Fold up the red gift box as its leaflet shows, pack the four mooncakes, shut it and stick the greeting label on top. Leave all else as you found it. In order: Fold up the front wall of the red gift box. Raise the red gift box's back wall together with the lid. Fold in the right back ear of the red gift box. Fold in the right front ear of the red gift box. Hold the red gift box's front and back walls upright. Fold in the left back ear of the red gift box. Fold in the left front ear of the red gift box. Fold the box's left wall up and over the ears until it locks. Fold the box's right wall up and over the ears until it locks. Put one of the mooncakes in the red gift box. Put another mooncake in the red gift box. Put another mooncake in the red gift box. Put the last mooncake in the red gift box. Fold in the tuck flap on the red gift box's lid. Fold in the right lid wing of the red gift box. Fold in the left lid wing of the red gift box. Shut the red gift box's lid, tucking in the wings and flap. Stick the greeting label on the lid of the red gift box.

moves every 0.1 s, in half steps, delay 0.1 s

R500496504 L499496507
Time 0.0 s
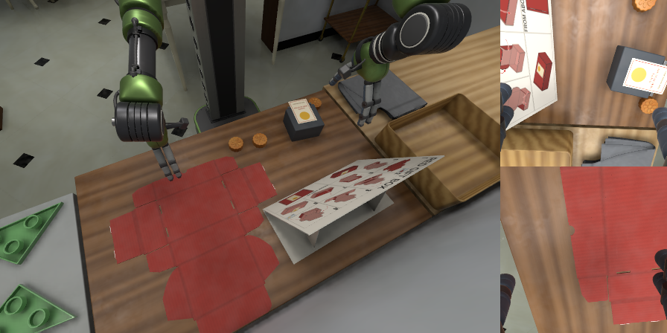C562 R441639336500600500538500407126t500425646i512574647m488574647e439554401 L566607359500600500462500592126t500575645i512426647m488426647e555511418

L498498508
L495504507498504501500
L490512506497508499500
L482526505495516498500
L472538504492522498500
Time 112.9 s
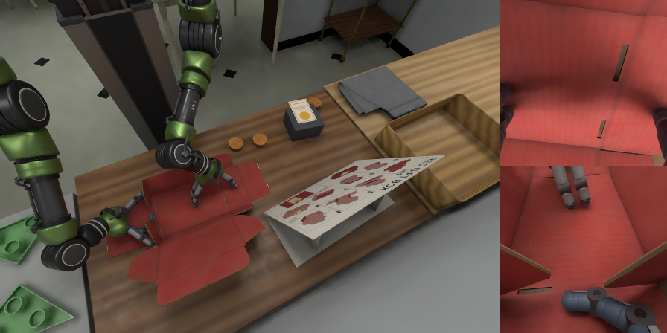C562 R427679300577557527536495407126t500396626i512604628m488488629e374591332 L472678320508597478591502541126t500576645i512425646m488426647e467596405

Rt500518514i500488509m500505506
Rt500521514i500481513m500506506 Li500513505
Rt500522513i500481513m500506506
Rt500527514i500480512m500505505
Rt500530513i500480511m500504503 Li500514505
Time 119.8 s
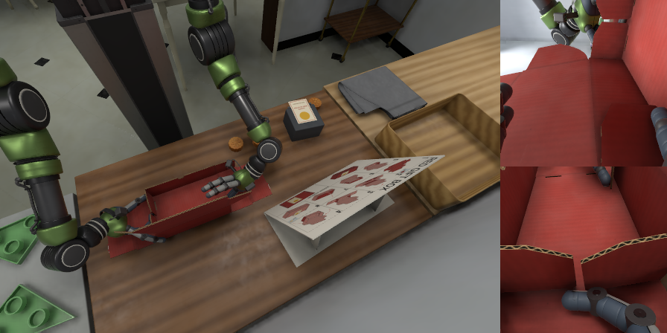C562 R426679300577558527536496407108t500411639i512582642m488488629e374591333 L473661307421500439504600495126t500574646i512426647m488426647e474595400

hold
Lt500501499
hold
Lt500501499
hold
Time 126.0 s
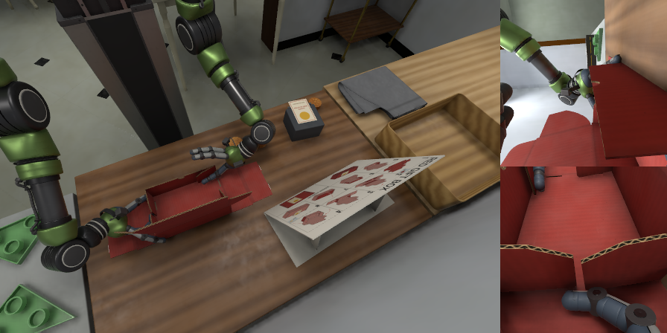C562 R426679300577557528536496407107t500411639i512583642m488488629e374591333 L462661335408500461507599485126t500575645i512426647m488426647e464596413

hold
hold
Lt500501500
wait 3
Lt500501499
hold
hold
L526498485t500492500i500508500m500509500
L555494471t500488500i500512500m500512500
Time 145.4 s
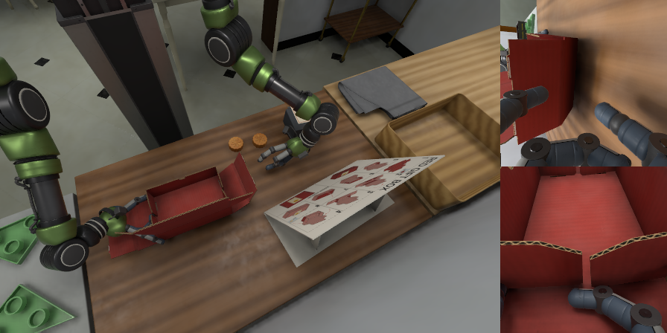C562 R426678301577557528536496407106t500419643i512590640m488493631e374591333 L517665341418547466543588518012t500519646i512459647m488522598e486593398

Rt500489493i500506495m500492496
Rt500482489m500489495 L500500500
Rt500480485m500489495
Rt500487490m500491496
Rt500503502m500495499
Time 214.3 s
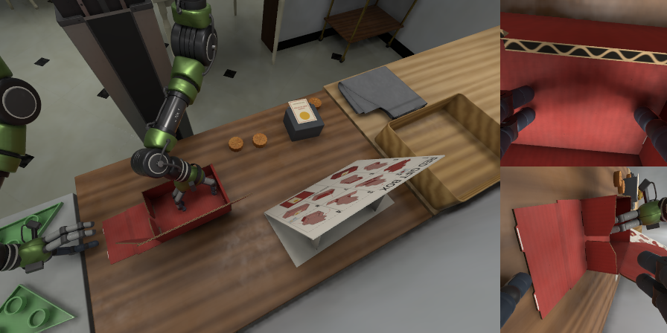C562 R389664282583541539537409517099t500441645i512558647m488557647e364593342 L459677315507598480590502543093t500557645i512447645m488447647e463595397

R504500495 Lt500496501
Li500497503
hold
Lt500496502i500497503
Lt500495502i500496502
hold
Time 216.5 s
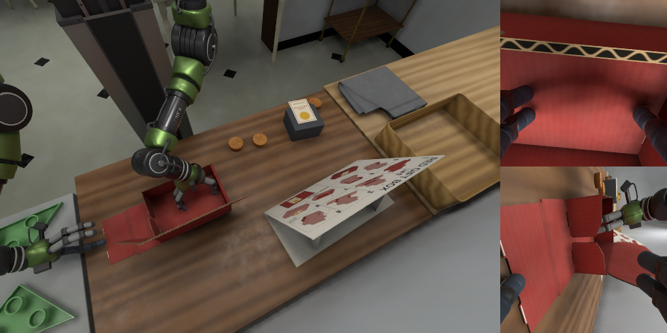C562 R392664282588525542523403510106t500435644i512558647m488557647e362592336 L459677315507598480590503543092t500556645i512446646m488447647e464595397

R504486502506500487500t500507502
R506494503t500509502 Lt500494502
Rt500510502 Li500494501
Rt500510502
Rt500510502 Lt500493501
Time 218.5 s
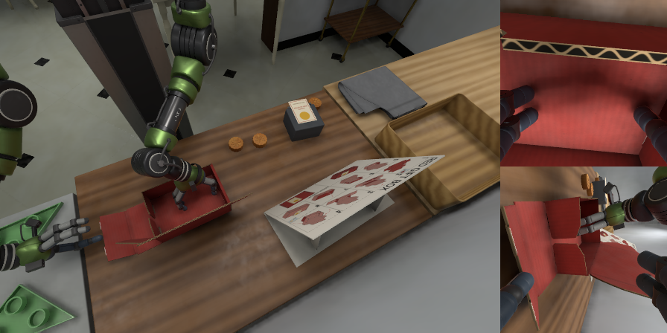C562 R394655283588524541522403510096t500444646i512558647m488557647e363593340 L459677315507598480590503543091t500556645i512447646m488451647e464595397

R562476529492500518500t500498501 Lt500491501i500505501m500499500
R563482531490500519500t500495500 Lt500493501i500504502m500496500
R551480524491500517500t500492499 Lt500495501i500503502m500496500
R522472511494500510500t500489499 Lt500496501i500502502m500496500
R490474494t500488498
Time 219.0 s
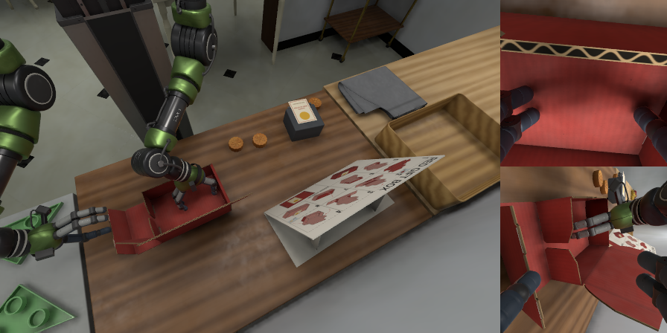C562 R404650288583540539536408517092t500448647i512558647m488557647e367595353 L459678315507598480590502543091t500556644i512446645m488450647e463595397

R461494481t500490498 Lt500497502i500501502m500498500
R445520472t500498499 Lm500498500
R441546469t500502500
R448564472 Lt500498501
R458576478 Li500500502
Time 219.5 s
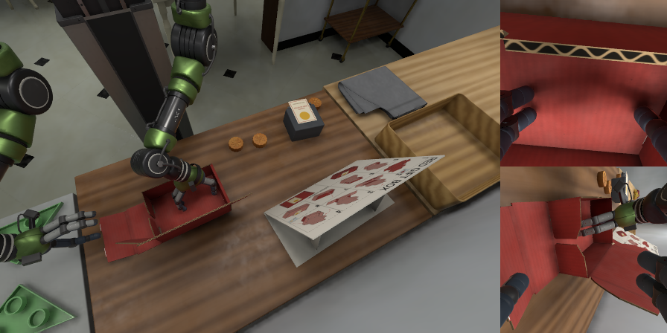C562 R396652284583540539536408517101t500440645i512558647m488557647e366595350 L459677315507598480590502543093t500557645i512447645m488447647e463595396

R471570485t500501500
R483550491t500501500
R493526495499500503500
hold
hold
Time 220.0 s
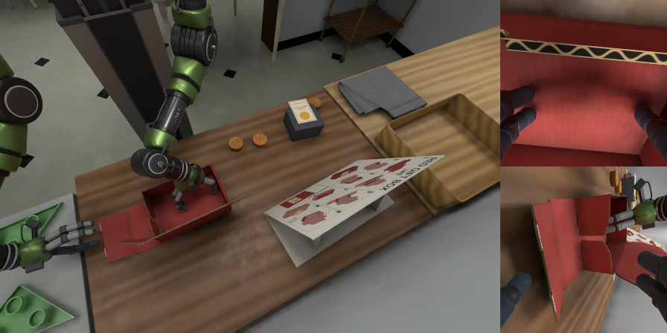C562 R391662282583540539536408517100t500441645i512558647m488557647e364594343 L458677315507598480590502543093t500557645i512447645m488447647e463595397

hold
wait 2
R524510510
R543520519
R561520527
R565512530
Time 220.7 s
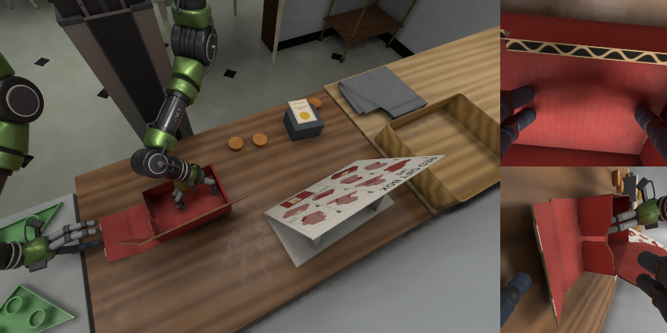C562 R393663283583541539537409517100t500441645i512558647m488557647e365594344 L458677315507598480590502543093t500557645i512447645m488447647e463595397

R562504529
R559494527
R546478520
R533460514501500497500
R525444511502500495500
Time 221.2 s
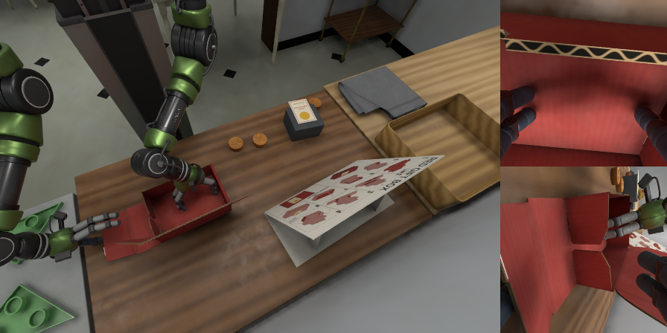C562 R404664288582541539537409517100t500441645i512558647m488557647e367595350 L458677315507598480590502543093t500557645i512447645m488447647e463595396

R526434513506500490500
R533430514509500483500t500502501
R540428519513500474500
R549434521515500466500t500503501
R555442524519500460500
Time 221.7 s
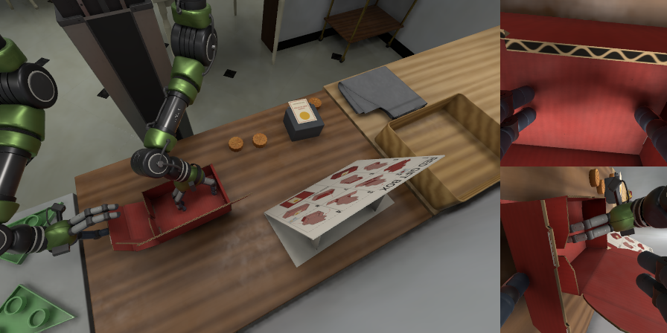C562 R410652291585534540531406514101t500440645i512558647m488557647e367596354 L458677315507598480590502543093t500557645i512447645m488447647e463595396

R561456527520500459500
R565470530518500462500t500503500
R564482528515500473500
R559492527509500483500
R540498519
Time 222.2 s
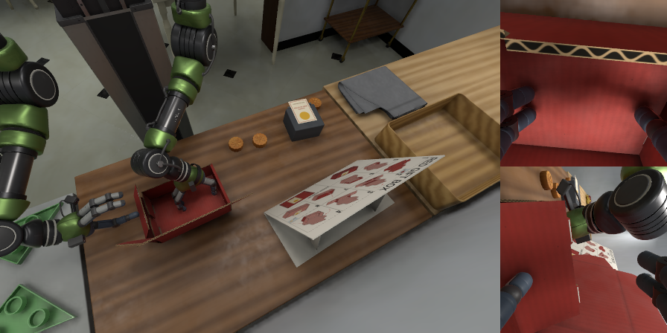C562 R421642297590507543507400503098t500443646i512558647m488558647e368596355 L458677315507598480590502543093t500557645i512447645m488447647e463595396

hold
R509502504t500499500
hold
hold
Rt500498500
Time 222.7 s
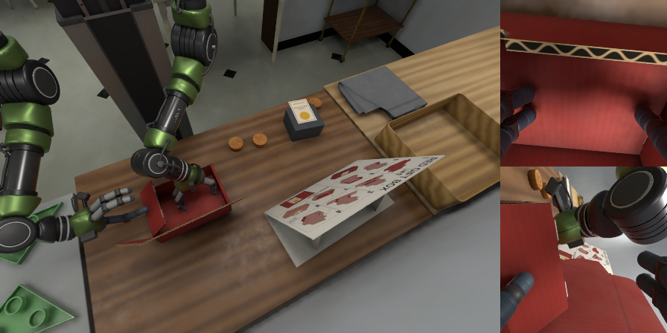C562 R426642299590504543503400501097t500443646i512558647m488558647e368596356 L458677315507598480590502543093t500557645i512447645m488447647e463595396

hold
R491504492499500503500t500508500i500492500m500493500
R468512479494498510500t500511500i500488500m500489500
R445520467492498518500t500511500i500488500m500489500
R428532458489498525500t500504500i500490500m500489500
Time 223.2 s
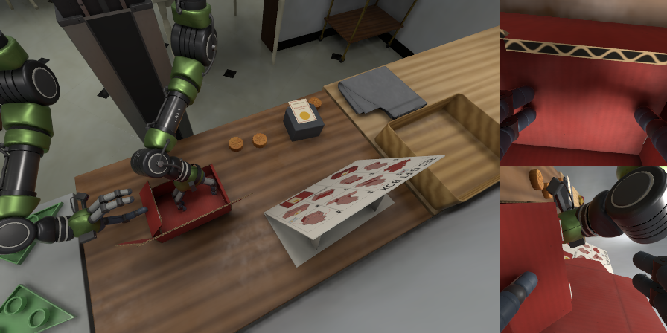C562 R424642298590505543505400502085t500449646i512551647m488552647e368596356 L458677315507598480590502543093t500557645i512447645m488447647e463595396

R419542454486498528500t500504500i500495500m500496500
R413550453485498531500t500503500i500496500m500496500
R408552451484498532500t500508499i500495499m500496499
R404550449485500531500t500517498i500487499m500487499
R402546450486500528500t500499500i500500501m500499500
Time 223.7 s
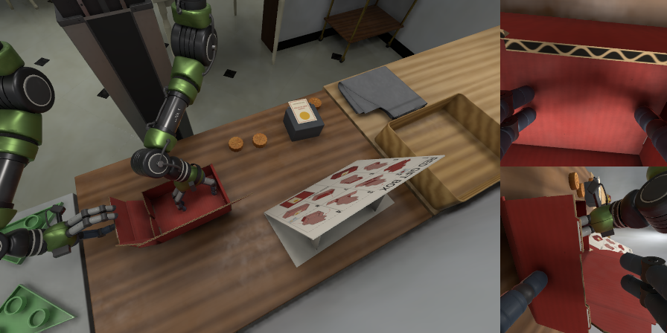C562 R408650290587525543522403511066t500458645i512541646m488542647e367595350 L458677315507598480590502543093t500557645i512447645m488447647e463595396

R405544455489500525500i500504500
R416550465489500522500i500506500
R430560478489500522500t500497500
R450556489492500518500
R470538496
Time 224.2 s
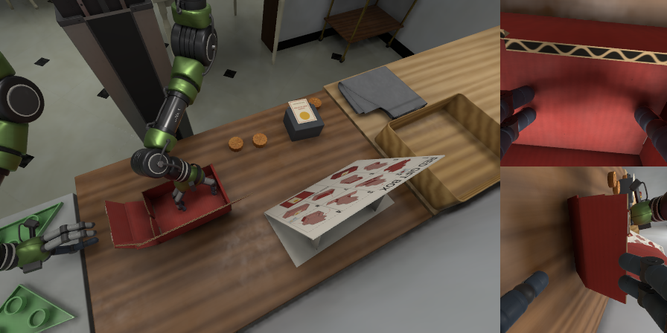C562 R390661282582542540537409518066t500458645i512541646m488540647e364594343 L458677315507598480590502543093t500557645i512447645m488447647e463595397

R487518498
hold
hold
hold
Rt500510500m500491500
Rt500520500m500488501
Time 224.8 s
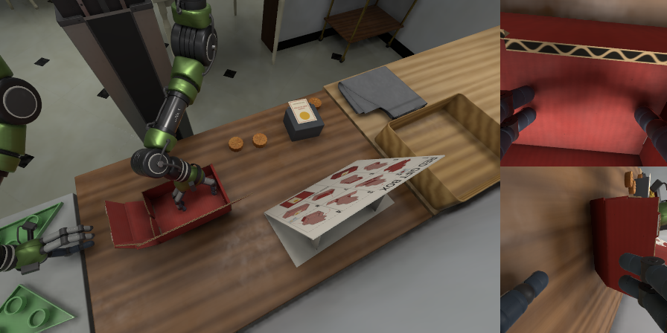C562 R386665281580547539542412520066t500458645i512541646m488540647e364594342 L458677315507598480590502543093t500557645i512447645m488447647e463595396

Rt500519500m500480496
Rt500514500m500480495
Rm500481494
Rm500482492
Rm500482491
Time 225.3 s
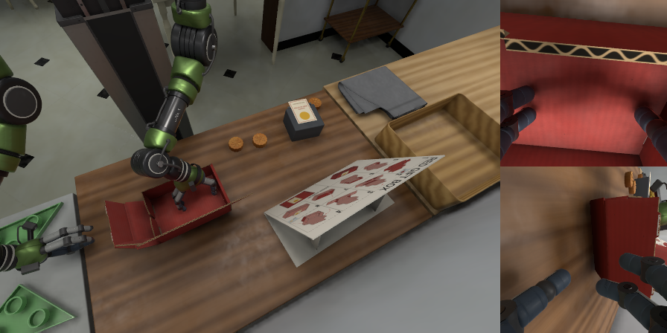C562 R386665281579547539542412520032t500480646i512541646m488516642e364594342 L458677315507598480590502543093t500557645i512447645m488447647e463595396

Rm500483490
Rm500484489
Rm500485488
Rm500487487
Rm500488487
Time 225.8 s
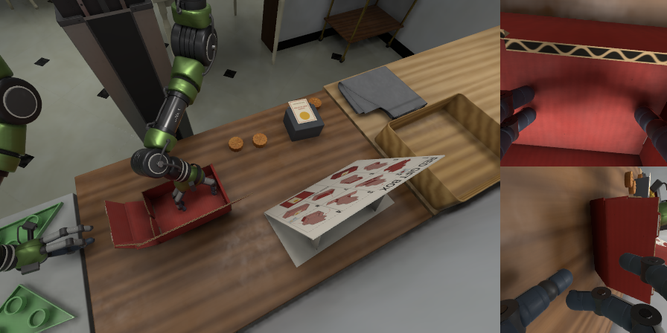C562 R386665281579547539542412520017t500481646i512541646m488490627e364594342 L458677315507598480590502543093t500557645i512447645m488447647e463595396

Rm500492488
Rm500495490
R505502502m500497491
R526512513m500498492
R547520526500502500500m500499493
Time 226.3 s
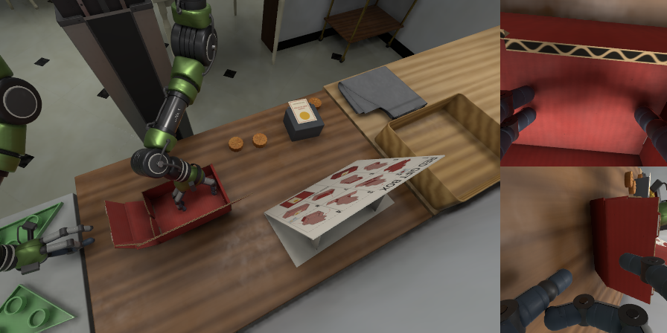C562 R386665281579547539542412520012t500481646i512541646m488478610e364594342 L458677315507598480590502543093t500557645i512447645m488447647e463595396

R568516539500508500500m500500493
R577502543500514500500m500501494
R579488547500520500500m500501494
R579478547500524500500
R579474547499528503500
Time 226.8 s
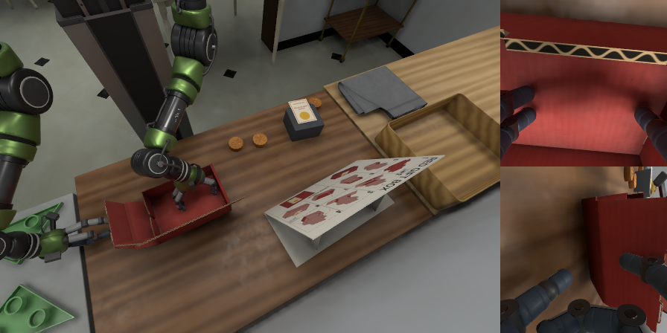C562 R398667288581547534543412518012t500481646i512541646m488478599e366595352 L458677315507598480590502543093t500557645i512447645m488447647e463595396

R579474547498530505500
R574478545495530512500i500500501
R570482543495528519500
R563488538494522526500
R557494532494518533500
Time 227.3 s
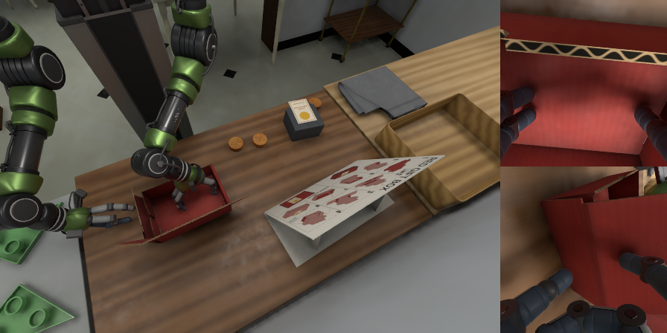C562 R413663296583552517551415511012t500481646i512541647m488478598e366596371 L458677315507598480590502543093t500557645i512447645m488447647e463595396

R550498520492514539500i500501500
R544500509492512543500
R536504503491512544500i500502499
R531506498489514545500i500502499
R524510498488514544500
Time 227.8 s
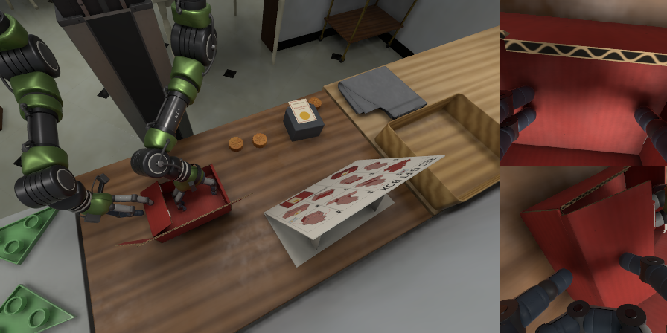C562 R421662300568573506572431508012t500481646i512541647m488478598e361595375 L458677315507598480590502543093t500557645i512447645m488447647e463595396

R519512496489514541500i500499500 L504524507
R512512498492510530500i500498501 L504500507
R508508498495506519500i500495502 L503470505
Ri500494502 L501438506
Ri500493502 L498408504497498499500
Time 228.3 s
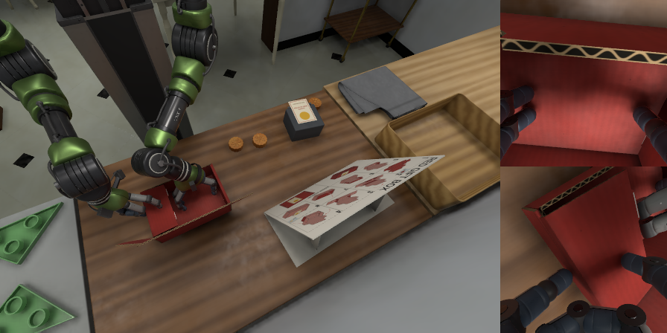C562 R424664300549587496587451505013t500481646i512542647m488478598e361595371 L459677316507598480590502543092t500555645i512446646m488447647e464595397

Ri500494500 L498388508491498496500t500501500i500499500m500498500
Ri500496499 L504382516484498495500t500501500
Ri500498497 L531394526480502502500
Ri500500497 L564414540481504515500
Ri500501497 L595438554484508528500
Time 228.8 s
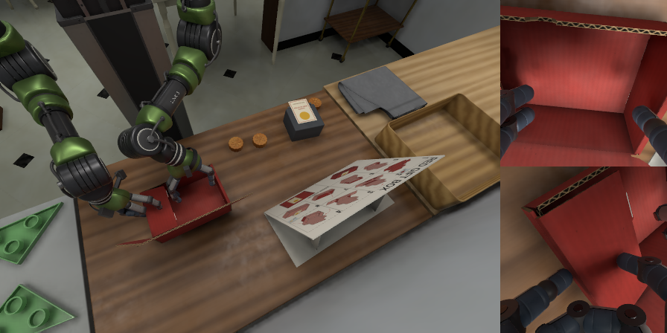C562 R424664300548588496588452505011t500481646i512539647m488478598e361595370 L460657317508596474590504543092t500555646i512446647m488446647e466596406

R499502503499500503500t500500499i500501498 L613454565486510536500
R502502503494500510500i500501501 L620462570488512539500
R502504503490500519500i500500503 L623466571489512541500
R505506504487500526500i500494504 L625468570489512541500
R506508503486500528500t500500501i500492504 L618470566489510538500
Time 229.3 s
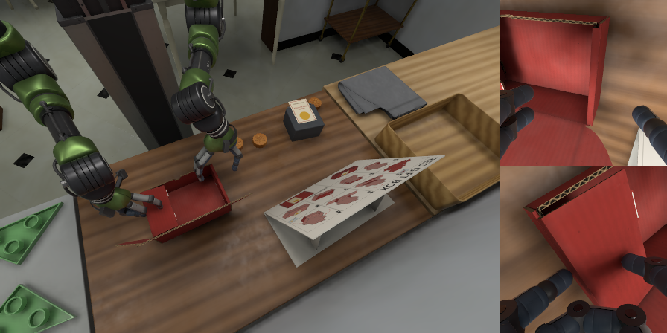C562 R424664300544589494590456506013t500481645i512543645m488478598e361595370 L480647328484593466589529536093t500555646i512446647m488446647e466594426

R504506502489500522500i500492503 L588478549491508526500
L551488529
R501502502i500500499 L520496511498502504500
Ri500506497
Ri500508496
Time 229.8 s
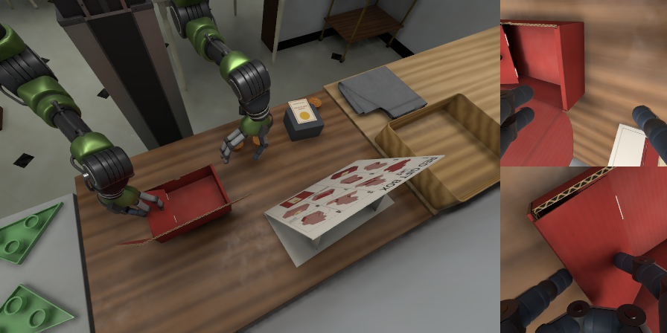C562 R425665300532594488595468508010t500481646i512536649m488478598e362596367 L495643337466586463584546529093t500555646i512446647m488446647e457594427

Ri500508496
Ri500508496
Ri500505498
Ri500500502
Ri500492505
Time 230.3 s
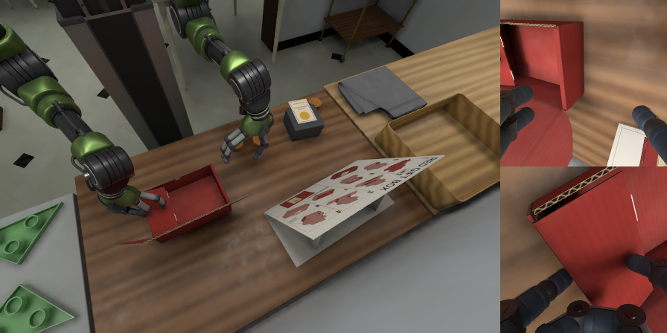C562 R425665300532594488595469508015t500481646i512547643m488478598e362596367 L495643337466586463584546529093t500555646i512446647m488446647e457594427

hold
Ri500488503
Ri500479498
Rt500501499
hold
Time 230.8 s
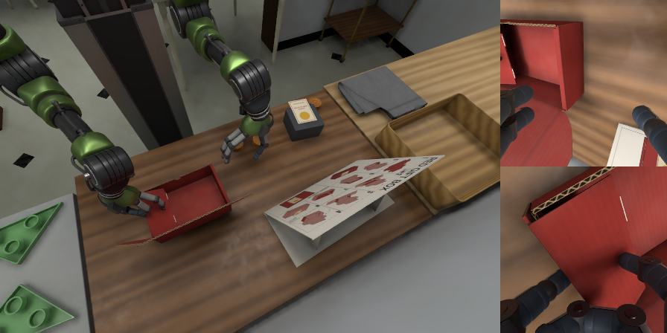C562 R425665300532594488595469508011t500480646i512538648m488478598e362596367 L495643337466586463584546529093t500555646i512446647m488446647e457594427

Rt500503498
Rt500505498 L499498503
Rt500506498
hold
hold
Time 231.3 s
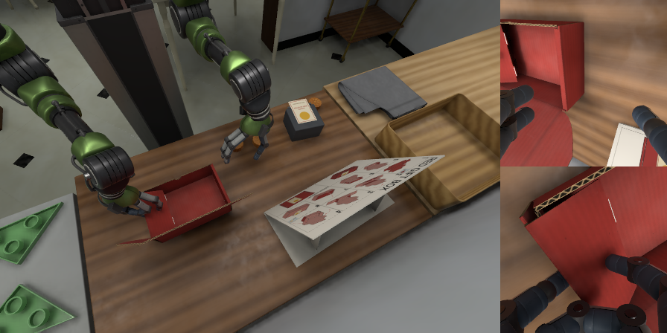C562 R425666300532594488595469508006t500481645i512528646m488478598e362596367 L495643337466586463584546529093t500555646i512446647m488446647e457594427

hold
hold
R497500502
R496500505
hold
hold
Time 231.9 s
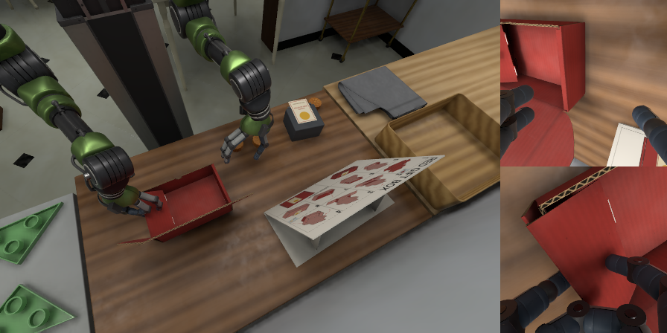C562 R425666300532594488595469508005t500482645i512528646m488478598e362596367 L495643337466586463584546529093t500555646i512446647m488446647e457594427

hold
Rt500499501i500499500
Rt500498502i500491502
hold
hold
Rt500501500
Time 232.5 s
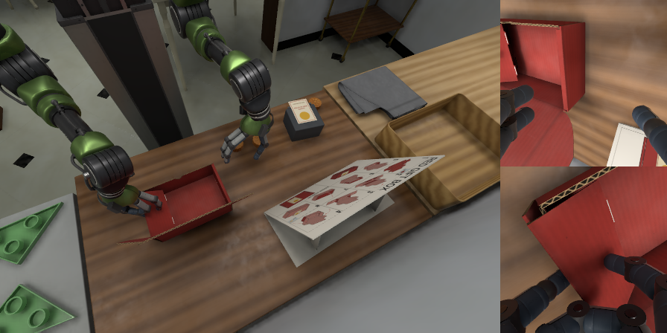C562 R425665300532594488594468508006t500480646i512527649m488478598e362596367 L495643337466586463584546529093t500555646i512446647m488446647e457593427

Rt500502499
Rt500503498
Rt500504497
Rt500504497
hold
hold
